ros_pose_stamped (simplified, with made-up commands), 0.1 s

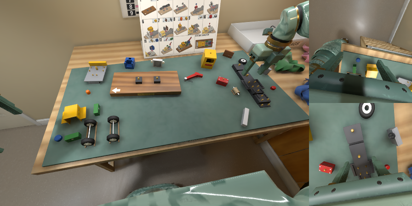R 516 -516 59, 0 0 -100, -8 -100 0, 66. L 365 350 126, 1 0 -100, 100 -1 1, 100. Base. Head -10 55. Camera 165 -13 436, 57 -10 -82, -17 -98 0
right_pose: {position: {x: 0.5160, y: -0.5162, z: 0.0590}, orientation: {x: -0.999, y: 0.040, z: 0.001, w: 0.001}}
right_gripper: {position: 0.0658}
left_pose: {position: {x: 0.3652, y: 0.3503, z: 0.1257}, orientation: {x: 0.709, y: 0.705, z: 0.004, w: 0.001}}
left_gripper: {position: 0.1000}
base: {forward: 0.0000, left: 0.0000, turn_left: 0.000}
head: {pan: -0.174, tilt: 0.958}

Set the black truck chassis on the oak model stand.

right_pose: {position: {x: 0.5153, y: -0.5159, z: 0.0374}, orientation: {x: -0.999, y: 0.045, z: -0.002, w: -0.004}}
left_pose: {position: {x: 0.3651, y: 0.3503, z: 0.1258}, orientation: {x: 0.709, y: 0.705, z: 0.004, w: 0.001}}
base: {forward: 0.0000, left: 0.0001, turn_left: 0.000}
